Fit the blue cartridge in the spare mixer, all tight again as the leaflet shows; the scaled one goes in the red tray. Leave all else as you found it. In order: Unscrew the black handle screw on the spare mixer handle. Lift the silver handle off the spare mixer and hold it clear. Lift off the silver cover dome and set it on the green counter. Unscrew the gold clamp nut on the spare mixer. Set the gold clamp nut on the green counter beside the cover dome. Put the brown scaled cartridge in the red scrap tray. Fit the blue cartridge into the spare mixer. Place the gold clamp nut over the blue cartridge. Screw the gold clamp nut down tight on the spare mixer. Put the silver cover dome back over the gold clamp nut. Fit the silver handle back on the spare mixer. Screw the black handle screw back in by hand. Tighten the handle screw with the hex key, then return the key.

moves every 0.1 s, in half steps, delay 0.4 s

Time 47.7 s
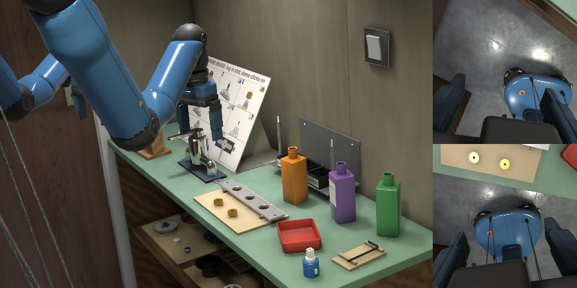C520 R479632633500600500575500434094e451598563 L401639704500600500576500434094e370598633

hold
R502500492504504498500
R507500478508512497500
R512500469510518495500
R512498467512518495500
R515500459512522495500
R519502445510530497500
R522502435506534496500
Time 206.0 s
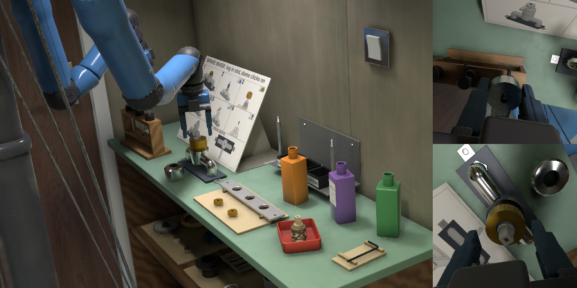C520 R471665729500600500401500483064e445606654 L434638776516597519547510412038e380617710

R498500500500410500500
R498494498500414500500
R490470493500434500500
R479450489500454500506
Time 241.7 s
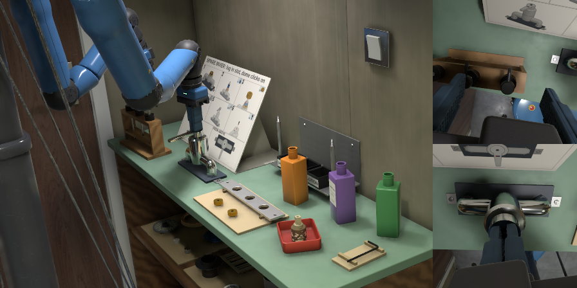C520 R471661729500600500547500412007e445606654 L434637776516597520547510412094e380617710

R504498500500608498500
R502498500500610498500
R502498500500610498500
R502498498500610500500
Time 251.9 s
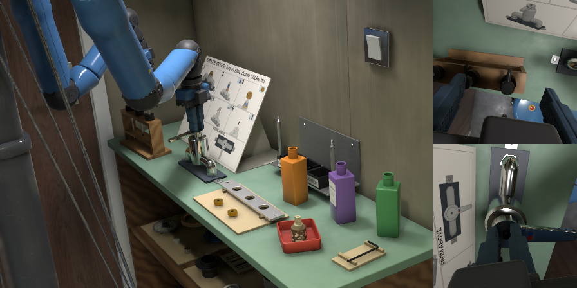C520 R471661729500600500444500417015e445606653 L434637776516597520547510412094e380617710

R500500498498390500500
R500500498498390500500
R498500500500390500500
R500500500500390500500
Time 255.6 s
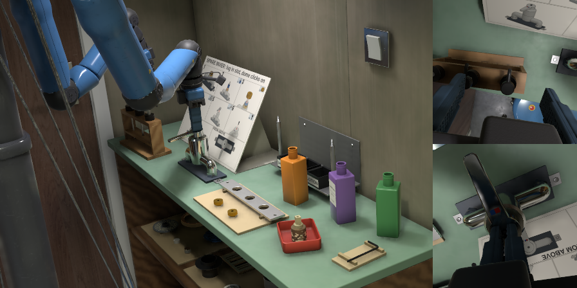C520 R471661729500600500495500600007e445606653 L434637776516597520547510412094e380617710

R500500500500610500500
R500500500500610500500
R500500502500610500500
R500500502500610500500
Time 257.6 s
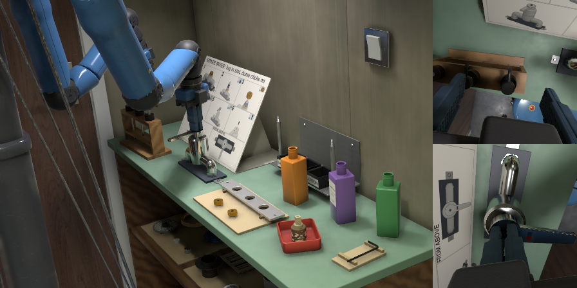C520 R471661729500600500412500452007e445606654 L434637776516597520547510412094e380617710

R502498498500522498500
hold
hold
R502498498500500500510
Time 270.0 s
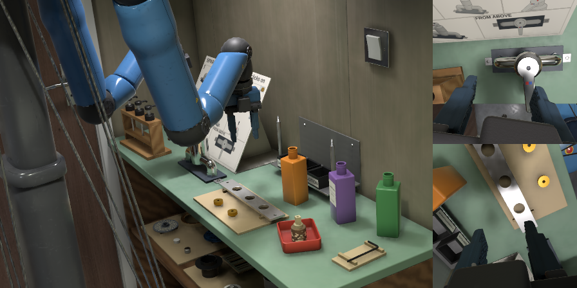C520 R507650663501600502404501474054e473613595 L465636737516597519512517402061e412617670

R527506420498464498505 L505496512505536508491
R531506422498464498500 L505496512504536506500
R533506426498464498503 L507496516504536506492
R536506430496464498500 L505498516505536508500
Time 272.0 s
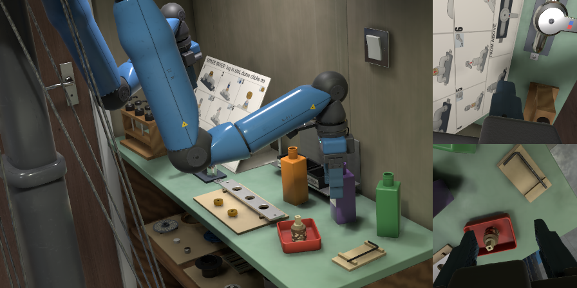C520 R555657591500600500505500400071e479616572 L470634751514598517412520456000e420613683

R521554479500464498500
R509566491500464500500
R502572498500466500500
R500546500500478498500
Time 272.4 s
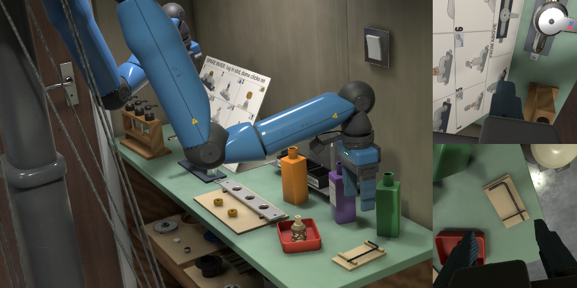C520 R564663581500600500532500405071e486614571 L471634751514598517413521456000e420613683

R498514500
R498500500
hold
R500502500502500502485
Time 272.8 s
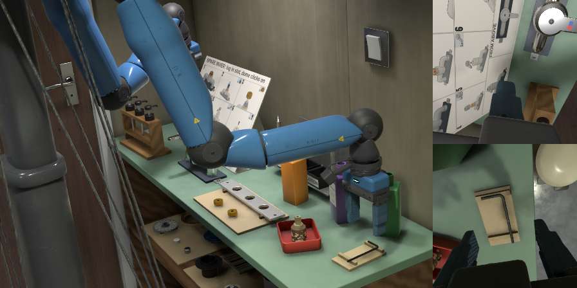C520 R566676580500600500553500415071e486614571 L470634751514598517413521456000e420613683

R500512498511502509500
R502520496523502515470
R502522494529500518500
R502522494529500518460
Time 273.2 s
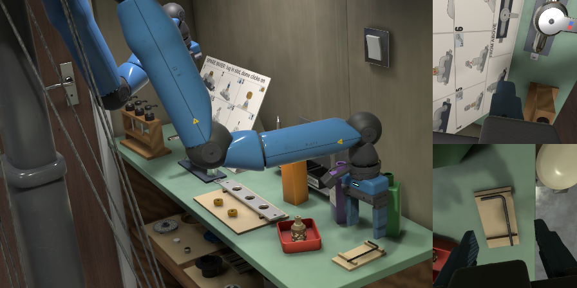C520 R566677580500600501554501416071e486614570 L470634751514598517413521456000e420613683

R502522494529502518500
R502522496529502518475
R500524496527500518500
R500524498525500516500
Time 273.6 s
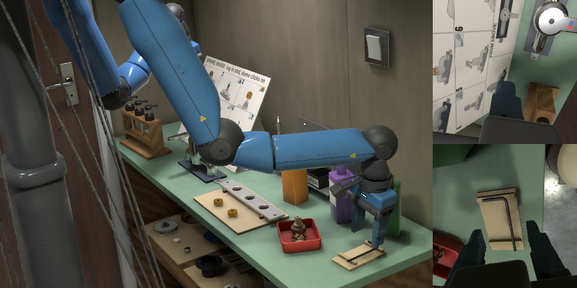C520 R566682579486596523551527418031e494612567 L471634751514598517413521456000e420613683

R496526504515502511500
R493524510
R494514508500500500500
hold
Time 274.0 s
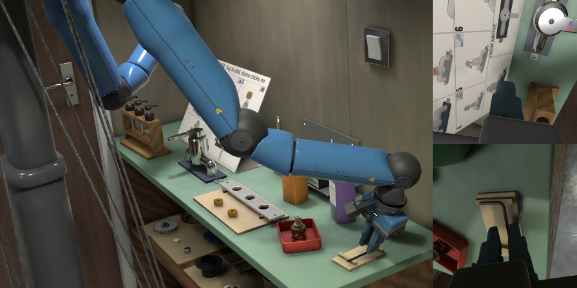C520 R566687578475588540546547425013e507605563 L470634751515597517413521456000e420613683

R498504502500500500496
R498504502
hold
hold
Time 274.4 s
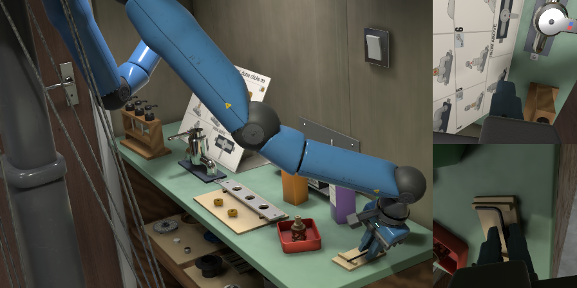C520 R565690579474587542545550426013e509604562 L470634751515597517413521456000e420613683

hold
R498502502500500500492
hold
hold
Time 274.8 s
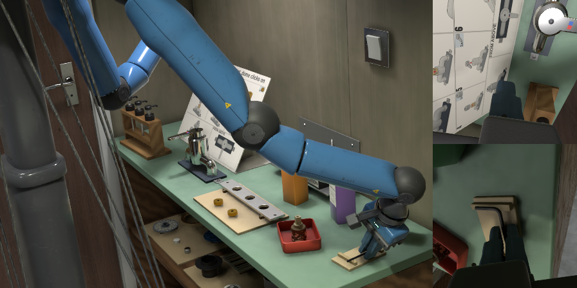C520 R565690579474587542545550426008e509604562 L470634751514598517413521456000e420613683

R500502500
hold
hold
R500476500
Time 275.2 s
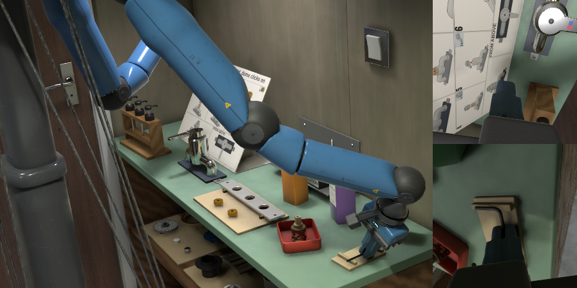C520 R565690579474587542545550426003e509604562 L470634751514598517413521456000e420613683

R500452498498500498500
R502436496488500493500
R502428496479500487500
R502426494473500482500
R502426494471500482500
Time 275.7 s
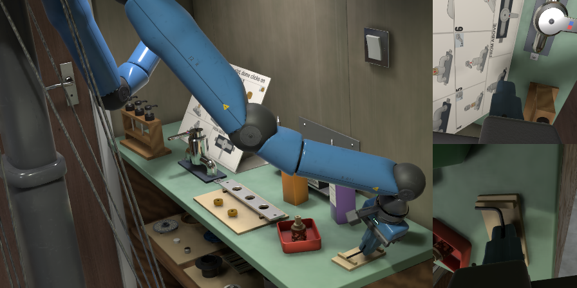C520 R565684579475588541546548425003e506606563 L471634751514598517413520456000e420613683

R504428494471500482500
R504428492469500482500
R505426490469500482500
R504430492473492482500
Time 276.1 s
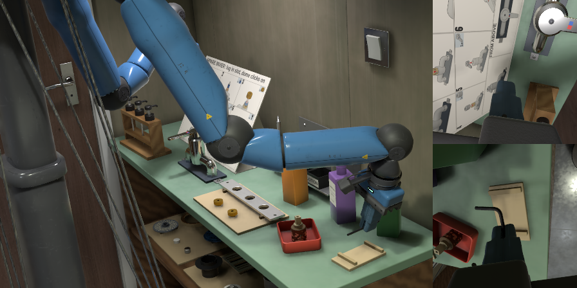C520 R566670578486596525550529418003e495611566 L470634751514598517413521456000e420613683

R502456496483460489500
R500486498494426496500
R502498500500412500500
R502500500500410500500
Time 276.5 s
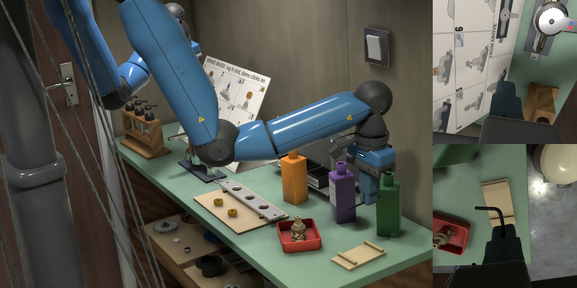C520 R567653576500600501557501418003e490613570 L470634751514598517413521456000e420613683

R500500500500408500500
R496496504500412498500
R484480527506436492500
R471468554513460489500
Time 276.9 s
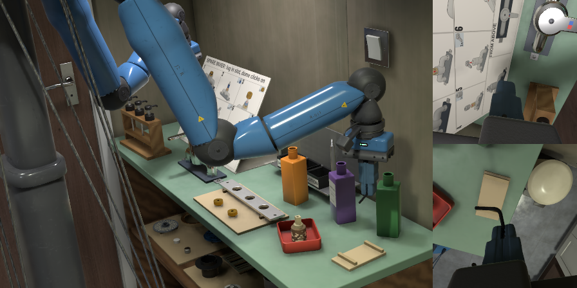C520 R567652576500600500596500471003e490613570 L471634751514598517413521456000e420613683

R459476578517470487500
R450494591517472489500
R446502597517472489500
R446502599519472487500
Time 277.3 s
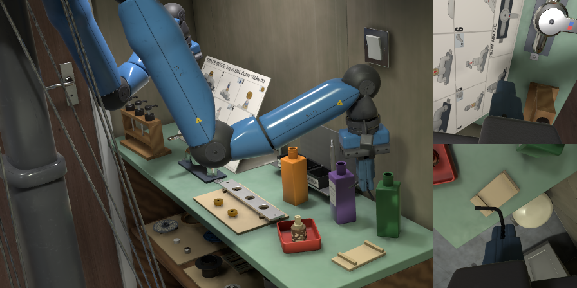C520 R564649582505600505599495511003e486614571 L471634751514598517413520456000e420613683

R446502599519472487500
R446502597517474489500
R446502597517474489500
R446502599519472487500
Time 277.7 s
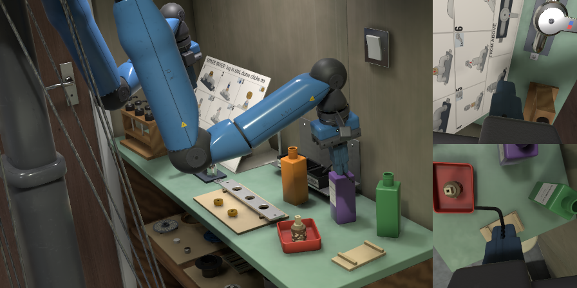C520 R553648603512598519593483531003e474617571 L470634751514598517413521456000e420613683

R446502599519472487500
R444502599519472489500
R444500599519472489500
R444502599519474487500
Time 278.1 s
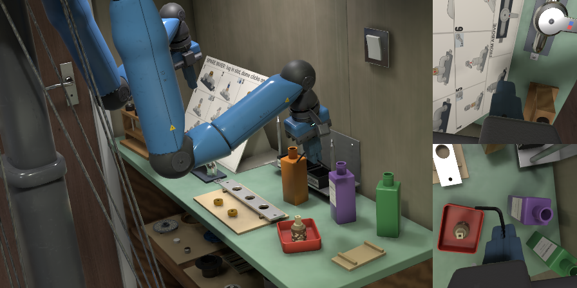C520 R540649628516592535581468549003e465618570 L470634751514598517413521456000e420613683

R444502599519474487500
R444500599519472487500
R444500599517472489500
R442500599517472489500
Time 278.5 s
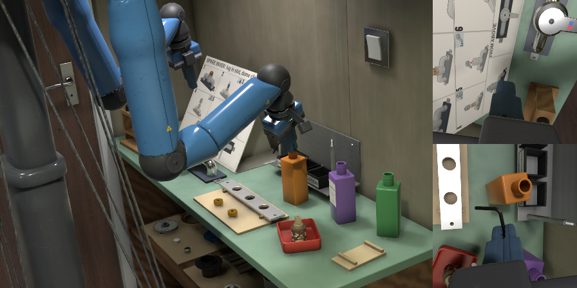C520 R528649650515586549566454559003e462618569 L470634751514598517413521456000e420613683

R442500599519472487500
R444500599519472487500
R444498599517472489500
R442500597517474489500
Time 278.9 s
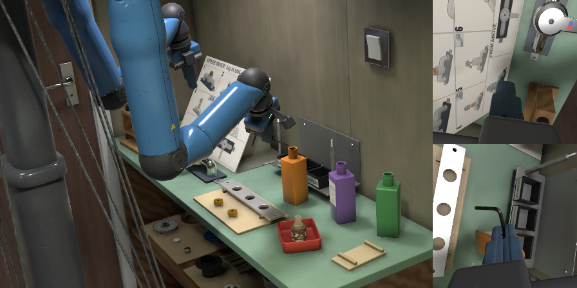C520 R516649671511577562548441565003e463618571 L470634751514598517413521456000e420613683

R442500597519474487500
R442500599519472487500
R442498597517472489500
R442498597517472489500
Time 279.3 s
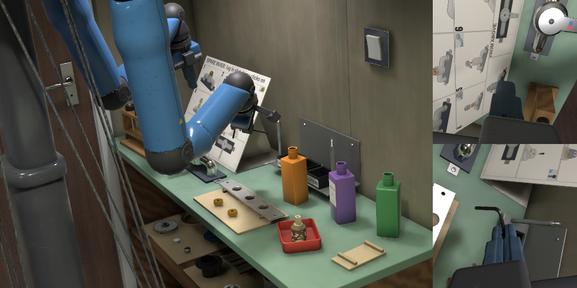C520 R505649690505570572530431565003e466617577 L470634751514598517413521456000e420613683

R442500597517472487500
R442500595517474487500
R446496587517476489500
R453492573513478491500
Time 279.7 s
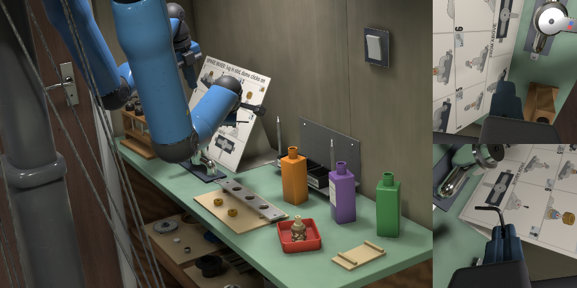C520 R492649712495560580510420560003e468615589 L470634751514598517413521456000e420613683

R473494542506488494500
R493496514502496498500
hold
hold
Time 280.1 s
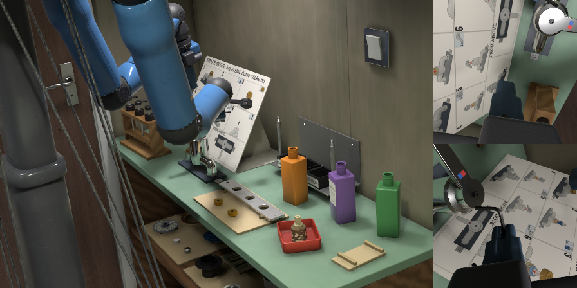C520 R481649731484551584492414551003e470610604 L470634751514598517413521456000e420613683

hold
hold
R498506500
R498514498
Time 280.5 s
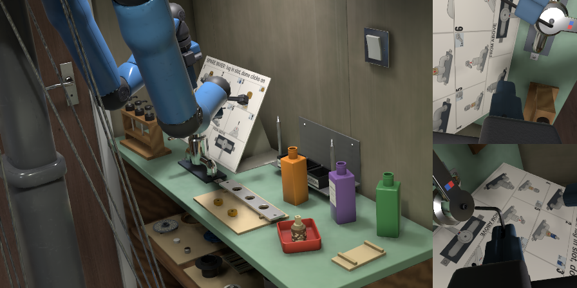C520 R480648732483551585490414550003e470609606 L470634751514598517413521456000e420613683

R498516498
R498514498
R498510498
R500508498
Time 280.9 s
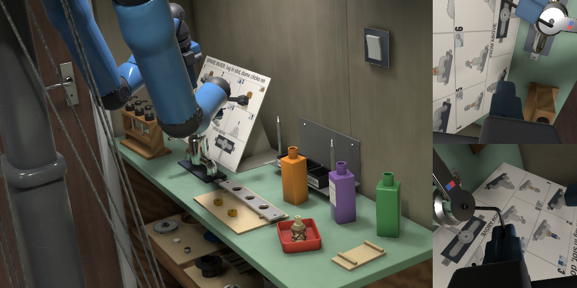C520 R480650732483551584490414550003e470609606 L470634751514598517413521456000e420613683

hold
R502502500500502500500
R500500500500504500500
R500498500502504500500
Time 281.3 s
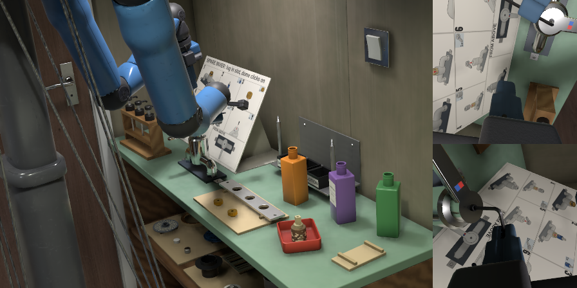C520 R479652732483551585490414550003e470609606 L470634751514598517413521456000e420613683

R498498498502504500500
R500500498500506500500
R500500498
R502498498500504500500
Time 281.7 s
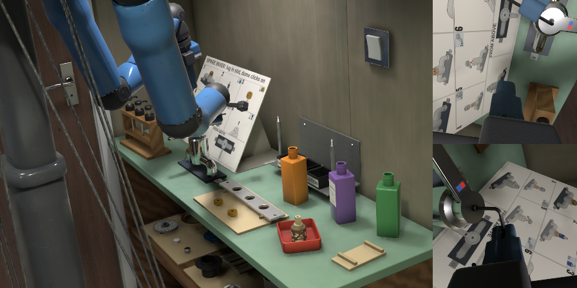C520 R479652732485550585491414550003e470609605 L470634751514598517413521456000e420613683

R502500498500506500500
R502500498500510500500
R500502498500510500500
R500504498500510500500
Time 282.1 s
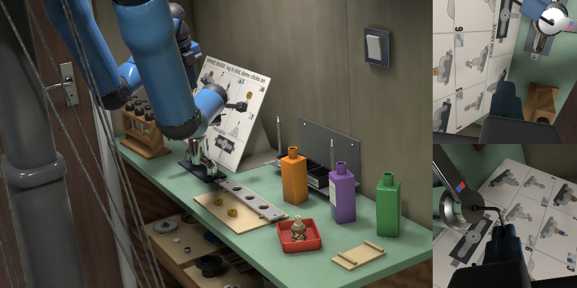C520 R479653731488550585493414550003e469610604 L470634751514598517413521456000e420613683

R500504498
hold
hold
R500504496498512498500
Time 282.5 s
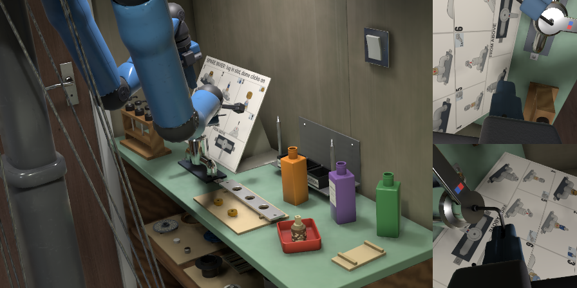C520 R480653731494550586497413550003e468611603 L470634751514597517413521456000e420613683

R500504494498522498500
R501504492500526500500
R501504492500526500500
R499504492498524500500
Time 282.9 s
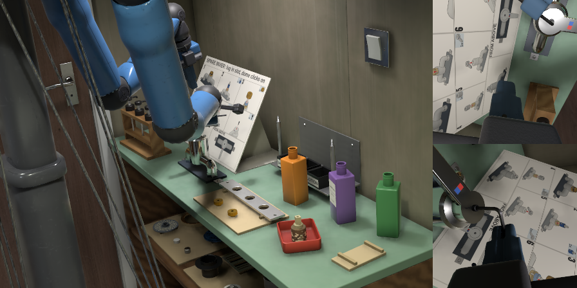C520 R480653730497550586499414550003e467611602 L470634751514598517413521456000e420613683

R499504492498524502500
R499506492498526502500
R499504492498526502500
R497504492498524502500
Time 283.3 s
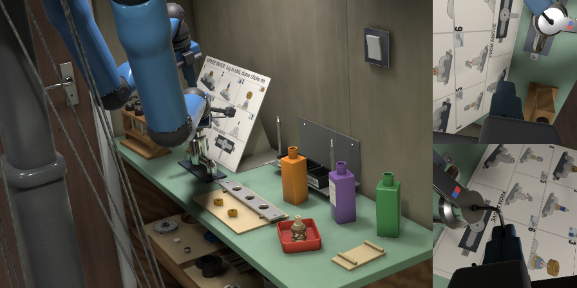C520 R480653729514550586507413549003e464612600 L470634751514597517413521456000e420613683

R498504496498516502500
R498504498
R498504500500500502500
R500504502500490502500
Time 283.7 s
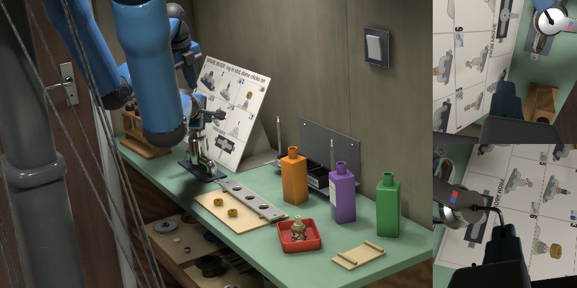C520 R480653727529550582516413547003e461612600 L470634751514598517413521456000e420613683

R500504506498480502500
R499502508498474500500
R499500508500474498500
R498498506500484498500
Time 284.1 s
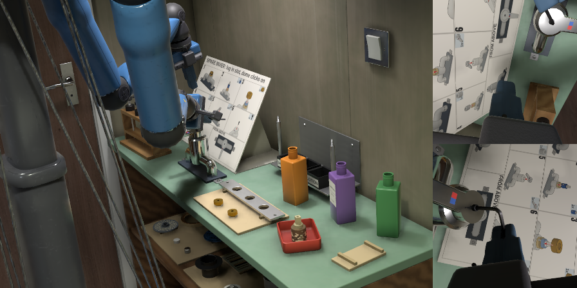C520 R480653727528550582517413547003e461612600 L471634751514598517413521456000e420613683

R498496502
R498492500
R498490500
hold
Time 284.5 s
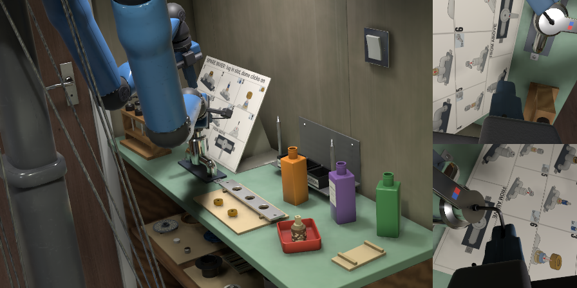C520 R480653729514551585508414550003e464612600 L471634751514598517413521456000e420613683

hold
hold
hold
hold
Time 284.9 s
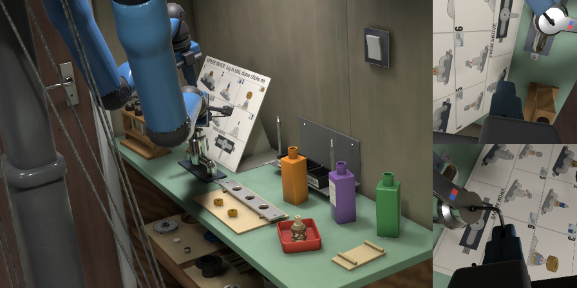C520 R479652729514551585508414550003e464612600 L470634751514598517413521456000e420613683

hold
R502498498
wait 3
R513490481500506506500
R529482460497512514500
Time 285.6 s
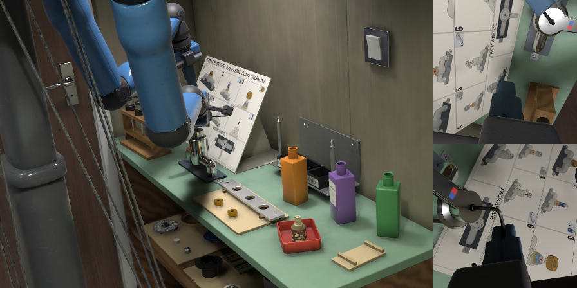C520 R480651729514551585508414550003e464612599 L470634751514598517413521456000e420613683

R544488437495518520500
R555496421495524524500
R559500416494526526500
R559502416494526528500
R559502416494526528500
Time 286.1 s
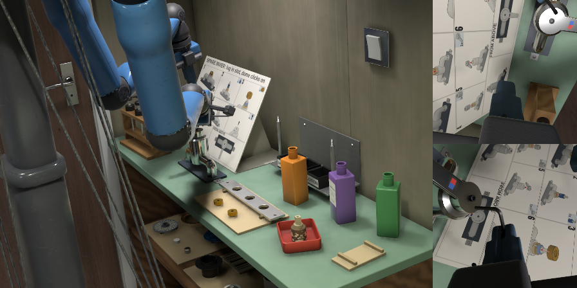C520 R484649723516553583517415550003e464615593 L470634751514598517413521456000e420613683

R559502416492526528500
R557502415492526528500
R557500415494528526500
R560502414494528526500
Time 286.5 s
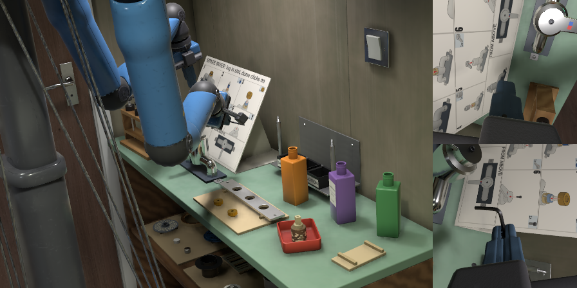C520 R498649701520561577546425547003e464617579 L470634751514598517413521456000e420613683

R560502414492526528500
R560502414492526528500
R557502415492526526500
R557504415492526526500
